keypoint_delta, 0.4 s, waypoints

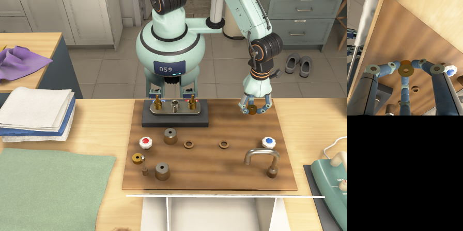R 254 802 783, 0 100 0, 1 0 -100, 29, tips 0 -21 146, 21 12 147, -20 12 146. Base. Camera 1738, -2 73 68, 100 3 0

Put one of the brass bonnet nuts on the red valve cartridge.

R451430509490500486506500518t500515493i479488488m521488488 B501499500
